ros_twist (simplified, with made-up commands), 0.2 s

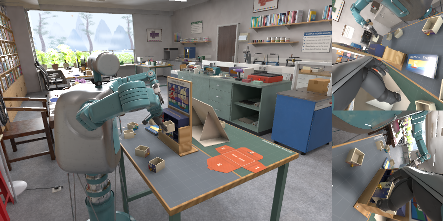R 403 -63 196, 50 13 -85, -26 97 0, 48, tips 15 14 124, 21 77 125, 4 77 125. L 448 423 213, 35 1 -94, -1 100 0, 68, tips 15 -5 124, 21 -88 125, 4 -88 125. Base. Camera 278 -1113 628, 13 94 -30, 99 -14 -3

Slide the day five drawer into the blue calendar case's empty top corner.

right_twist: {linear: {x: 0.000, y: 0.097, z: -0.021}, angular: {x: 0.10, y: -0.24, z: 0.80}}
right_gripper: {position: 0.033}
right_thumb: {thumb_x: 0.000, thumb_y: 0.000, thumb_z: 0.000}
right_index: {index_x: 0.000, index_y: 0.000, index_z: 0.000}
right_middle: {middle_x: 0.000, middle_y: 0.000, middle_z: 0.000}
left_twist: {linear: {x: 0.000, y: 0.000, z: 0.000}, angular: {x: 0.00, y: 0.00, z: 0.00}}
left_gripper: {position: 0.069}
left_thumb: {thumb_x: 0.000, thumb_y: 0.000, thumb_z: 0.000}
left_index: {index_x: 0.000, index_y: 0.000, index_z: 0.000}
left_middle: {middle_x: 0.000, middle_y: 0.000, middle_z: 0.000}
cmd_vel: {linear: {x: 0.000, y: 0.000}, angular: {z: 0.00}}
